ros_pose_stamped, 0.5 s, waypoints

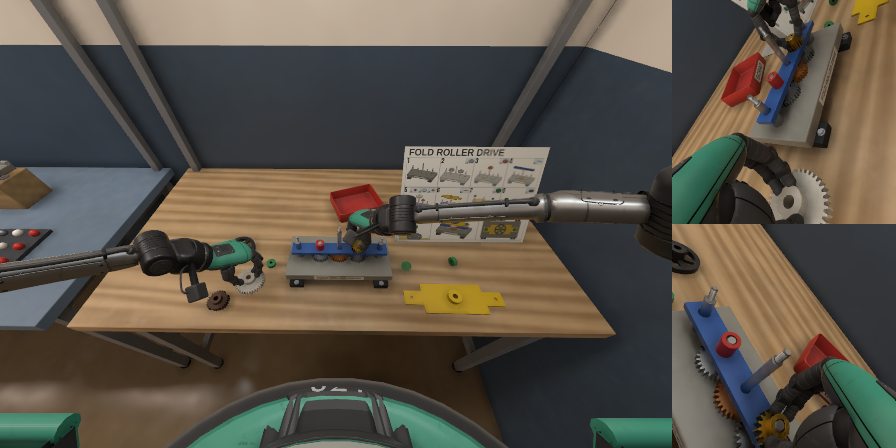R 462 -63 107, -1 -1 -100, 88 47 -1, 19, tips 15 29 124, 24 63 126, 7 64 126, -10 43 56, -22 42 51. L 369 225 89, 0 1 -100, -69 72 1, 24, tips 15 -27 124, 24 -66 125, 7 -67 125, -10 -42 56, -22 -42 51. Base. Head 0 47. Camera 90 0 605, 66 0 -75, 0 -100 0
right_pose: {position: {x: 0.4621, y: -0.0625, z: 0.1073}, orientation: {x: -0.515, y: -0.857, z: 0.005, w: 0.001}}
right_gripper: {position: 0.0193}
right_thumb: {thumb_x: 0.0151, thumb_y: 0.0292, thumb_z: 0.1243}
right_index: {index_x: 0.0236, index_y: 0.0629, index_z: 0.1261}
right_middle: {middle_x: 0.0068, middle_y: 0.0640, middle_z: 0.1255}
right_ring: {ring_x: -0.0098, ring_y: 0.0431, ring_z: 0.0560}
right_little: {little_x: -0.0216, little_y: 0.0416, little_z: 0.0508}
left_pose: {position: {x: 0.3687, y: 0.2250, z: 0.0888}, orientation: {x: -0.371, y: 0.929, z: 0.006, w: 0.001}}
left_gripper: {position: 0.0242}
left_thumb: {thumb_x: 0.0150, thumb_y: -0.0272, thumb_z: 0.1241}
left_index: {index_x: 0.0236, index_y: -0.0663, index_z: 0.1250}
left_middle: {middle_x: 0.0067, middle_y: -0.0665, middle_z: 0.1254}
left_ring: {ring_x: -0.0104, ring_y: -0.0417, ring_z: 0.0562}
left_little: {little_x: -0.0217, little_y: -0.0417, little_z: 0.0508}
base: {forward: 0.0000, left: 0.0000, turn_left: 0.000}
head: {pan: 0.001, tilt: 0.821}

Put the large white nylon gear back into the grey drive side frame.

right_pose: {position: {x: 0.4609, y: -0.0645, z: 0.1311}, orientation: {x: -0.507, y: -0.862, z: 0.005, w: 0.002}}
right_gripper: {position: 0.0445}
right_thumb: {thumb_x: 0.0150, thumb_y: 0.0174, thumb_z: 0.1243}
right_index: {index_x: 0.0230, index_y: 0.0770, index_z: 0.1251}
right_middle: {middle_x: 0.0068, middle_y: 0.0772, middle_z: 0.1246}
right_ring: {ring_x: -0.0097, ring_y: 0.0406, ring_z: 0.0606}
right_little: {little_x: -0.0217, little_y: 0.0394, little_z: 0.0559}
left_pose: {position: {x: 0.4233, y: 0.2506, z: 0.1612}, orientation: {x: -0.347, y: 0.938, z: 0.005, w: 0.001}}
left_gripper: {position: 0.0093}
left_thumb: {thumb_x: 0.0161, thumb_y: -0.0433, thumb_z: 0.1192}
left_index: {index_x: 0.0224, index_y: -0.0590, index_z: 0.1229}
left_middle: {middle_x: 0.0064, middle_y: -0.0580, middle_z: 0.1225}
left_ring: {ring_x: -0.0105, ring_y: -0.0428, ring_z: 0.0556}
left_little: {little_x: -0.0213, little_y: -0.0417, little_z: 0.0506}
base: {forward: 0.0001, left: 0.0001, turn_left: 0.000}
head: {pan: 0.001, tilt: 0.819}
